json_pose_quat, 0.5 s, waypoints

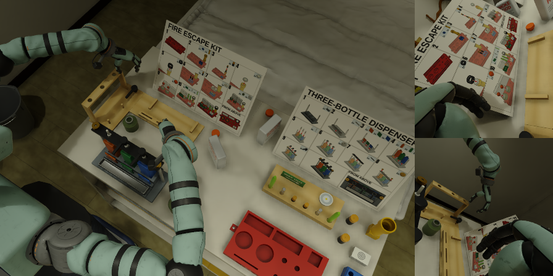R 491 -248 263, 14 16 -98, 63 75 21, 36, tips 13 15 105, 20 63 105, 5 63 105. L 685 78 162, -4 5 -100, -74 67 7, 47, tips 13 -9 105, 20 -69 106, 5 -69 105. Base. Camera 153 -602 1192, 38 24 -89, 53 -85 0
{"right": {"position": [0.491, -0.248, 0.263], "rotation": [0.037, 0.339, 0.935, 0.100], "gripper": 0.036, "thumb": [0.013, 0.015, 0.105], "index": [0.020, 0.063, 0.105], "middle": [0.005, 0.063, 0.105]}, "left": {"position": [0.685, 0.078, 0.162], "rotation": [0.011, 0.406, -0.913, -0.031], "gripper": 0.047, "thumb": [0.013, -0.009, 0.105], "index": [0.020, -0.069, 0.106], "middle": [0.005, -0.069, 0.105]}, "base": [0.000, 0.000, 0.000]}

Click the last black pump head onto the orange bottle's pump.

{"right": {"position": [0.492, -0.247, 0.263], "index": [0.020, 0.063, 0.106]}, "left": {"position": [0.687, 0.076, 0.128], "rotation": [0.010, 0.406, -0.913, -0.031], "gripper": 0.048, "thumb": [0.013, -0.008, 0.105], "middle": [0.006, -0.070, 0.105]}, "base": [0.001, 0.001, 0.000]}
